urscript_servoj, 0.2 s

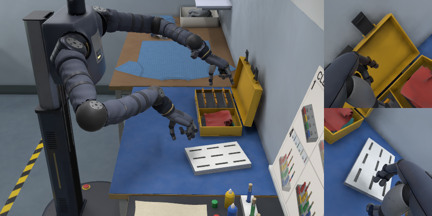R joints 59 63 -82 123 35 -59 61, 478 -218 118, 0 0 -100, 98 20 0, 44, tips 15 18 124, 24 76 125, 6 77 125, -10 40 66, -21 39 59. L joints 72 38 -79 96 39 -59 55, 647 124 198, 17 -4 -98, -97 20 -17, 58, tips 15 2 125, 19 -98 126, 6 -44 90, -10 -40 66, -22 -39 59. Torso joints 734. Base. Camera 512 -1496 946, -8 87 -48, 100 8 -1
servoj([1.0279, 1.1014, -1.4375, 2.1472, 0.6112, -1.0337, 1.0626]) # right
rq_move(139) # right
set_thumb([0.015, 0.018, 0.124]) # right
set_index([0.024, 0.076, 0.125]) # right
set_middle([0.006, 0.077, 0.125]) # right
set_ring([-0.010, 0.040, 0.066]) # right
set_little([-0.021, 0.039, 0.059]) # right
servoj([1.2541, 0.6701, -1.3866, 1.6742, 0.6875, -1.0260, 0.9613]) # left
rq_move(102) # left
set_thumb([0.015, 0.002, 0.125]) # left
set_index([0.019, -0.098, 0.126]) # left
set_middle([0.006, -0.044, 0.090]) # left
set_ring([-0.010, -0.040, 0.066]) # left
set_little([-0.022, -0.039, 0.059]) # left
set_torso([0.734])
set_base([0.000, 0.000, 0.0000])

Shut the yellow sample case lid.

servoj([1.0276, 1.1026, -1.4373, 2.1488, 0.6105, -1.0337, 1.0634]) # right
rq_move(138) # right
set_thumb([0.015, 0.017, 0.124]) # right
servoj([1.2543, 0.6706, -1.3866, 1.6763, 0.6865, -1.0273, 0.9624]) # left
rq_move(66) # left
set_thumb([0.015, 0.012, 0.123]) # left
set_index([0.015, -0.106, 0.124]) # left
set_middle([0.007, -0.043, 0.078]) # left
